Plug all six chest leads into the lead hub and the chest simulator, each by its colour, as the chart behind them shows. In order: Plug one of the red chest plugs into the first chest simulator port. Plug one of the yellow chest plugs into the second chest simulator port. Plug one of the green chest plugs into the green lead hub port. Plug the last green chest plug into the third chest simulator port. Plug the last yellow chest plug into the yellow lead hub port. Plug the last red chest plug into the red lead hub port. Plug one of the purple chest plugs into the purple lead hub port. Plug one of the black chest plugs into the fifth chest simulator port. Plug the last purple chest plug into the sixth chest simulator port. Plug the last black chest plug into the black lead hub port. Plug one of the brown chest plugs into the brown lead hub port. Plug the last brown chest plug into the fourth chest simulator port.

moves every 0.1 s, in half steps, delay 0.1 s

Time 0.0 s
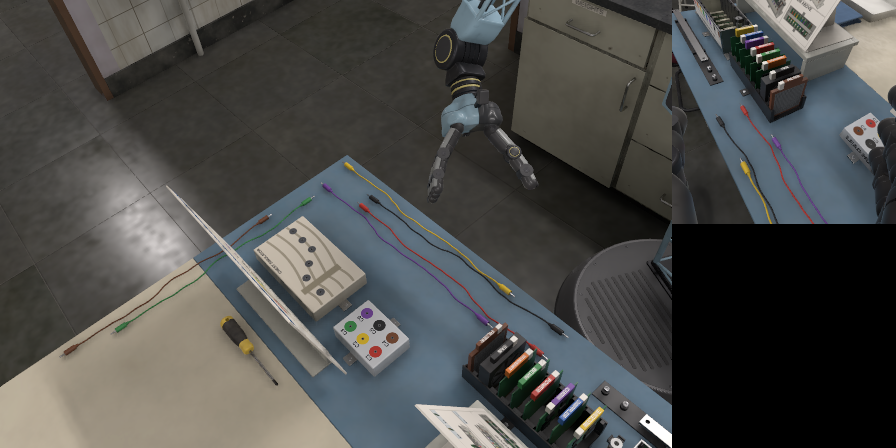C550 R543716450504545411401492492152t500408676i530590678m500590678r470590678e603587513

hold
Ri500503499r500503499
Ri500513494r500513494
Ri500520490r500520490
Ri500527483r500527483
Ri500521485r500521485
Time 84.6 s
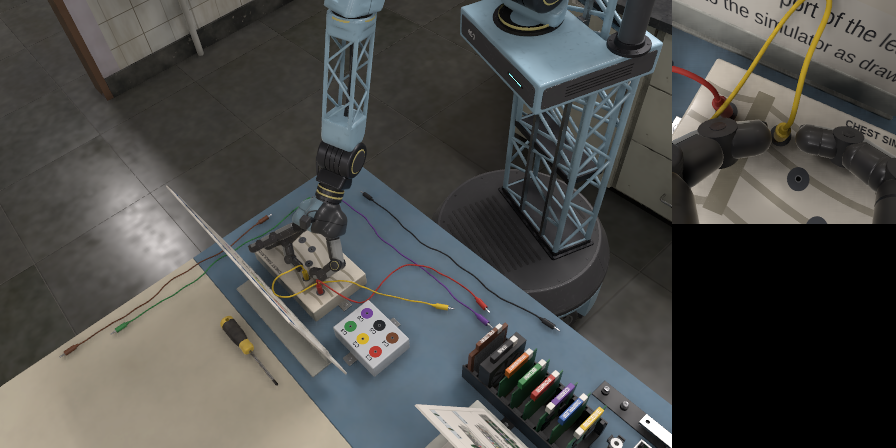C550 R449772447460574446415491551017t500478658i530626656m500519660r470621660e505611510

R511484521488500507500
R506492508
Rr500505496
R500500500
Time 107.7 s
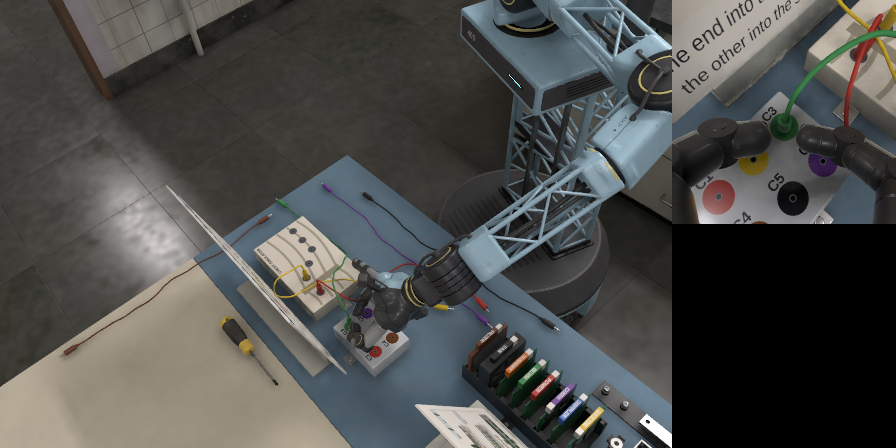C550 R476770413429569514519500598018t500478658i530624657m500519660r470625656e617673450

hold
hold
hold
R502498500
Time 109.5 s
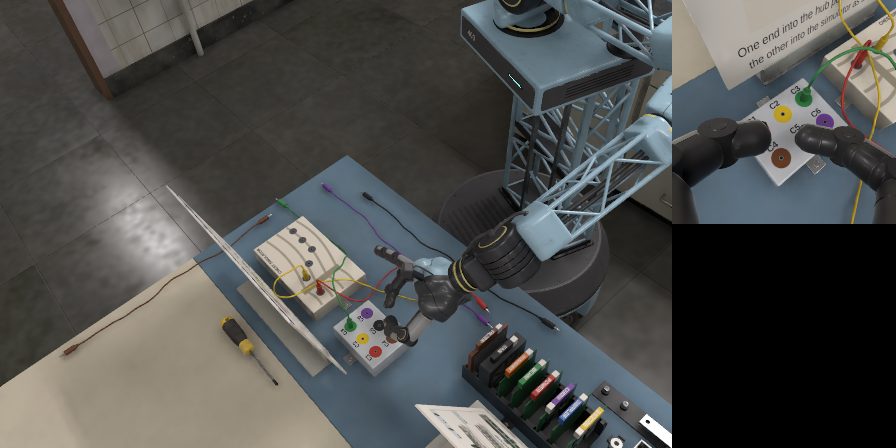C550 R494748405424565504501494600017t500478658i530625657m500519660r470625657e636663458

R504470566516466503500
R496478568518468503500
R486488569520468503500
R476494570522470505500
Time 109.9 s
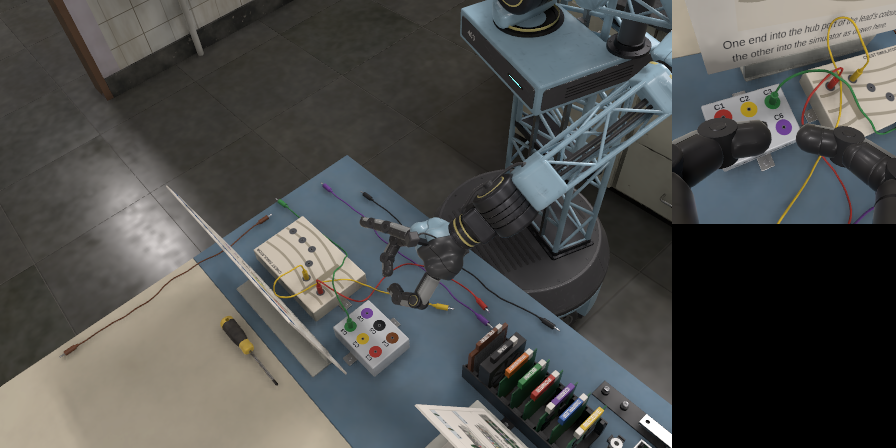C550 R494742420424564492473479594017t500478658i530625657m500519660r470625657e637638466

R466502570524472504500
R462508569526474504500
R456512567528474504500
R452516567528476504500
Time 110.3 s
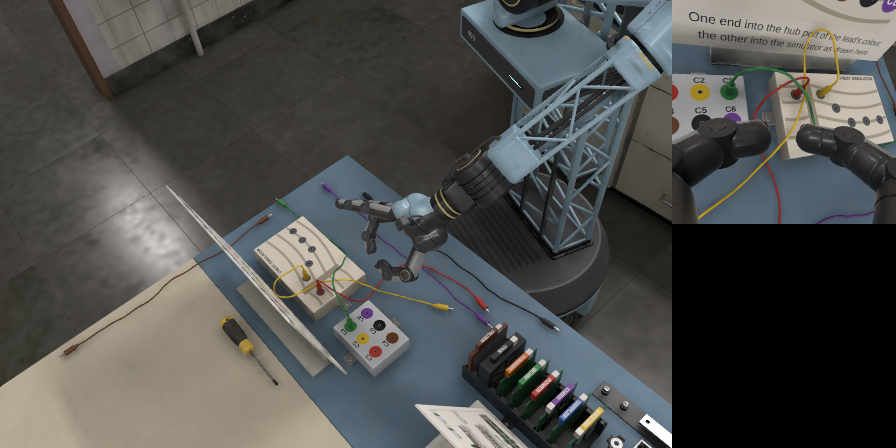C550 R487743433423563489457462582017t500478658i530625657m500519660r470625657e630630466

R450518569528478502500
R450516567530478502500
R452516563532478502500
R454518561532480500500
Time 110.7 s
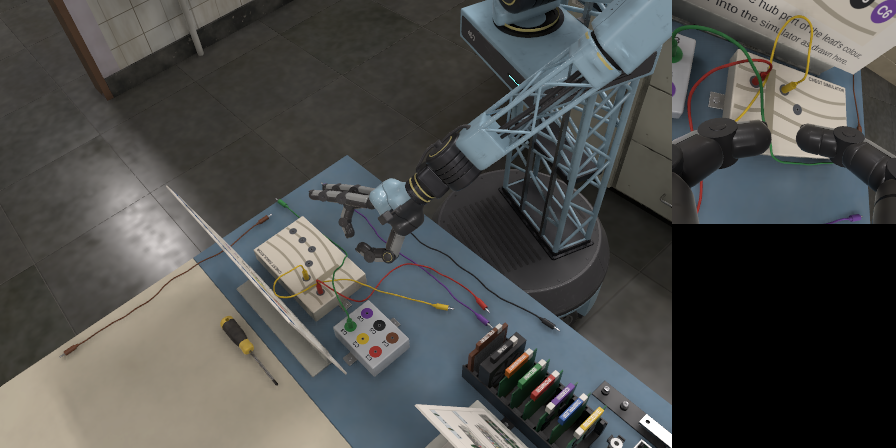C550 R475747449424564490444442559017t500478658i530625657m500519660r470625657e614625463

R456516559532482498500
R456516559532482498500e445500489
R458516559532482496500e445500491
R460516557534482494500
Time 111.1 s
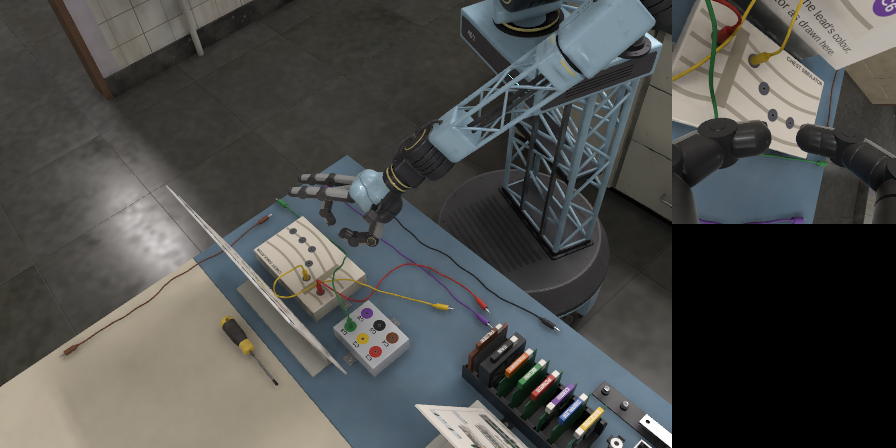C550 R466751462426567496436432535017t500478658i530625657m500519660r470625657e602625461

R459514555534482494500
R459514553532482492500
R459514553532482492500
R459514553533484490500
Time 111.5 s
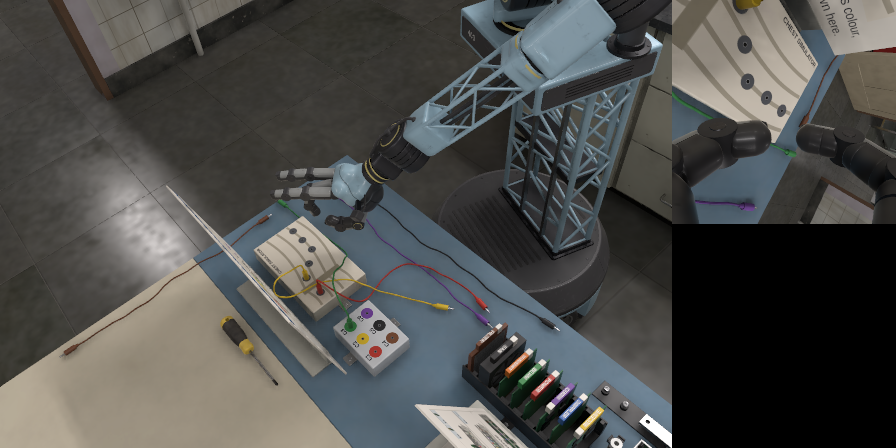C550 R458754472429571502430430512017t500478658i530625657m500519660r470625657e591624461

R463514550533484490500
R461512551531482488500
R463514550531482486500
R463516550529482486500
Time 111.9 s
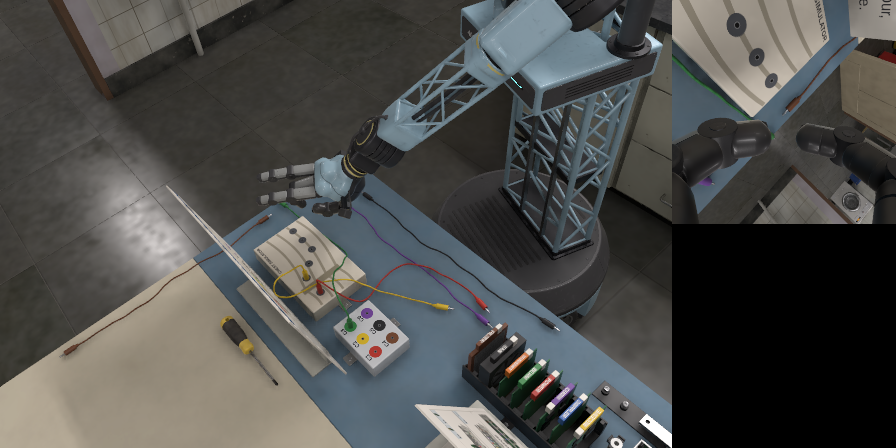C550 R450757483434575511425436485017t500478658i530625657m500519660r470625657e577623462

R463518548529482486500
R463520548529482484500
R463524548529482482500
R463526548527482482500
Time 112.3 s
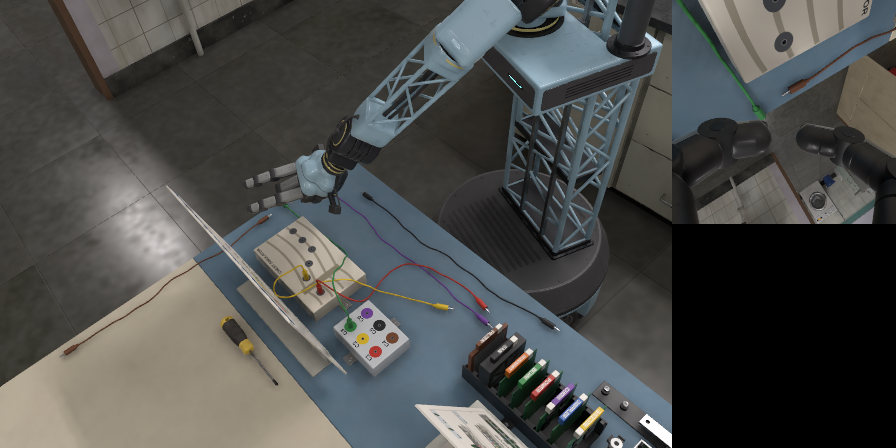C550 R442762494441578519422451461017t500478658i530625657m500519660r470625657e560620467

R465530546527480482500
R467536544527480480500
R469540542525482480500e403500548
R470542540521484483500e413508544
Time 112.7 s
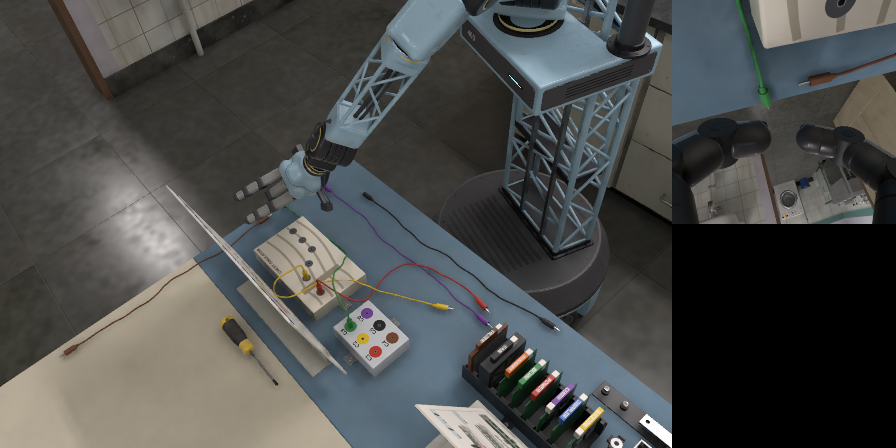C550 R435769504448581528424472441017t500478658i530625657m500519660r470625657e540619475

R476538532517486485500
R481532523511488489500
R491516513506494494500
R498506506
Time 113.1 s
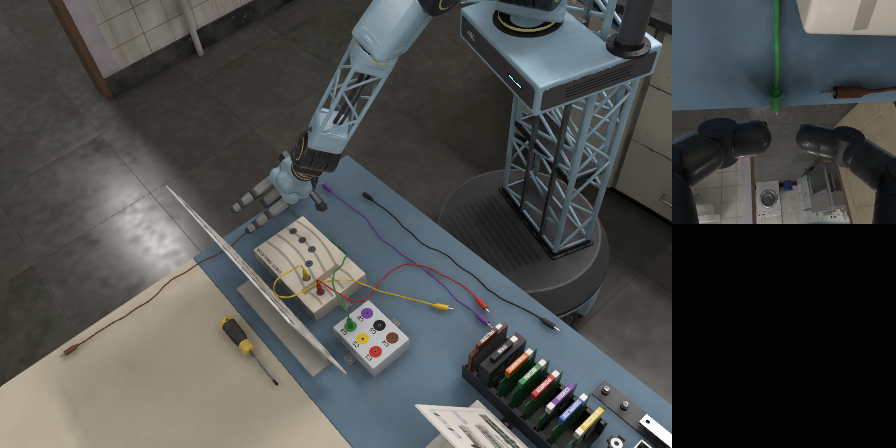C550 R430777510453582533428487432017t500478658i530625657m500519660r470625657e525622482

hold
hold
hold
hold
R500520500500496500500
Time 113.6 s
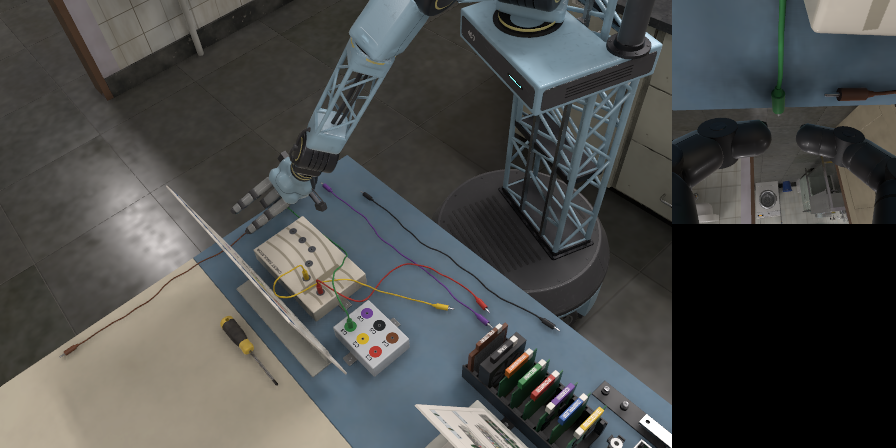C550 R430777510454582533428487432017t500478658i530625657m500519660r470625657e523622483

R500538500500494500500
R500540502
R502528500
hold
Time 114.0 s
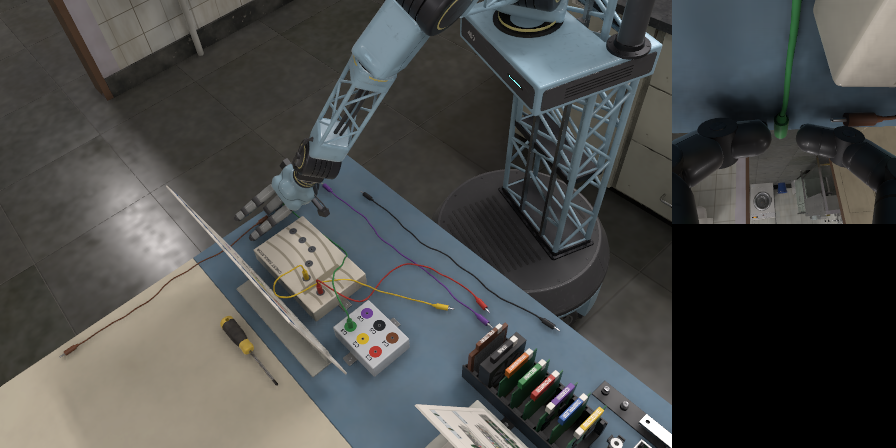C550 R430785511453582532430487430017t500478658i530625657m500519660r470625657e524629478

R500504498
Rt500500501
hold
Rt500502501m500498500
R498502500t500505501m500495500
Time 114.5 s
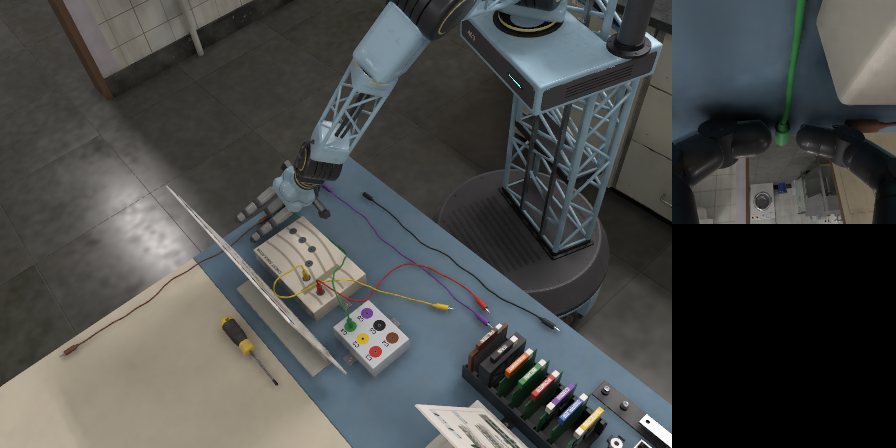C550 R430785510453582532430488430017t500479658i530625657m500519660r470625657e524630478

R496502500t500505500m500495500
Rt500504500m500495500
R496500502t500503500m500495500
R498500502t500503500m500495500
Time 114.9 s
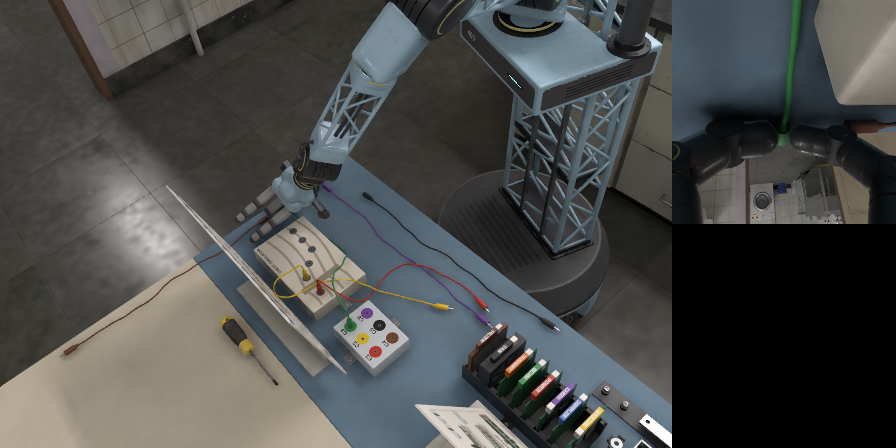C550 R430785510453582532430488430006t500484657i530625657m500514660r470625657e523630478

Rt500500501m500495500
Rt500502499i500498502m500495497r500498502
Rt500502498i500494505m500494496r500494505
Rt500505497i500493506m500492495r500493506
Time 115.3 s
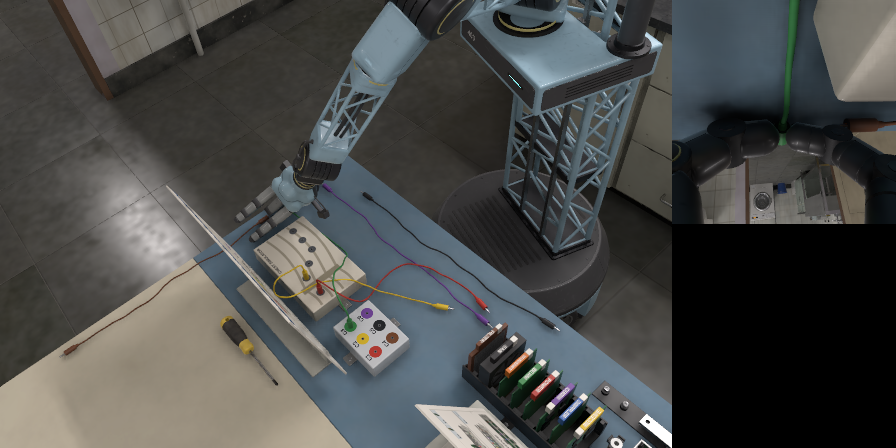C550 R430785511453582532430487430004t500484658i530622659m500512661r470623658e523630478

Ri500494505m500491495r500492506
Rt500506497i500494505r500493505
Rm500490495r500493505
R500496500t500507497m500489494r500495504
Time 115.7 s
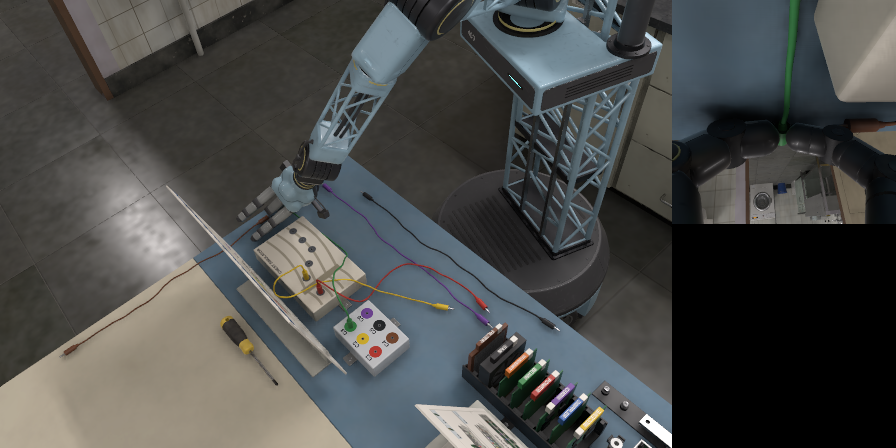C550 R430785511453582532430487430004t500484658i530616664m500512661r470615665e523630478

R500472500492504501500t500507496i500498501r500496503
R502446496484510503500i500498501m500488493r500495503
R503436492478516503500t500508495i500495503m500487492r500493504
R509440481472518504500t500506496i500492505m500489494r500492505
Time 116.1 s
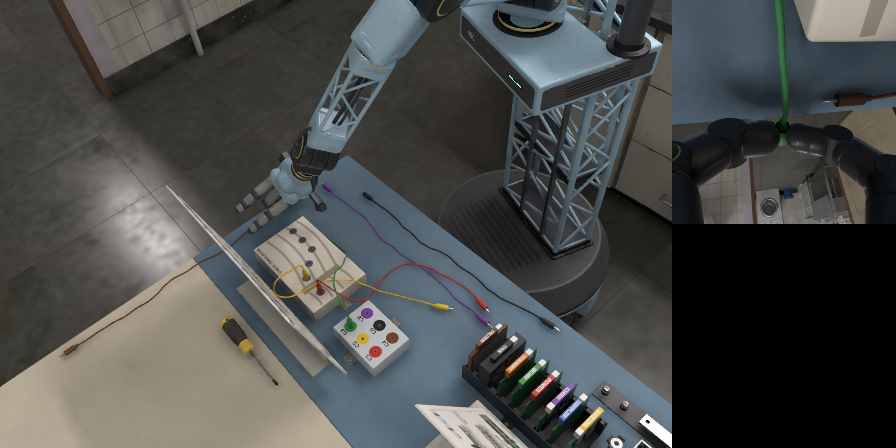C550 R430778510453584528427481434004t500484658i530613666m500512661r470608669e524624481

R508446475470520504500t500507496i500492505m500488493r500492505
R511450477468522504500i500492505m500489494r500492504
R507456478468520504500t500508496i500492504m500487493
R507460478468520502500t500507496i500493504m500488493r500496502
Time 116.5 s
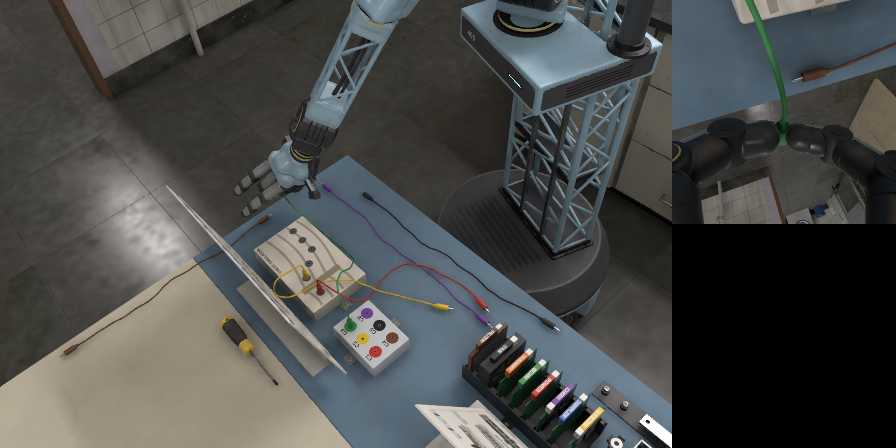C550 R432766505453587515419465453004t500484658i530604672m500512661r470599675e526610490

R510462473468520502500t500508495i500495502m500486492r500497501
R512466473468520502500t500507496i500495502m500488493r500497501
R514472471468520502500t500508495m500486492
R514474469468520502500i500497501m500487493
